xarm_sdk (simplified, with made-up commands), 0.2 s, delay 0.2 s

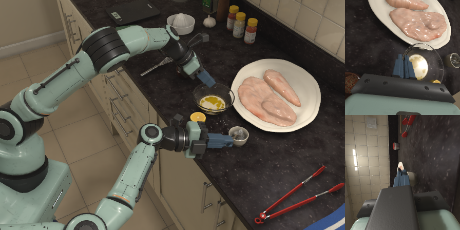R 532 322 979, 91 38 -19, -7 -32 -94, 1. L 433 581 970, 66 13 -74, 36 -92 16, 5. Camera 551 -339 1722, -19 68 -70, 96 26 0
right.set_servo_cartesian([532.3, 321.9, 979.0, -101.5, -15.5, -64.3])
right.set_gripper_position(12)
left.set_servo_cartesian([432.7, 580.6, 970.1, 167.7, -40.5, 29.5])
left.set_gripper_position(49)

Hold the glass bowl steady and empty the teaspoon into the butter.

right.set_servo_cartesian([529.1, 310.1, 996.7, -95.5, -8.8, -65.6])
right.set_gripper_position(1)
left.set_servo_cartesian([432.8, 581.0, 969.6, 168.0, -40.4, 29.4])
left.set_gripper_position(0)
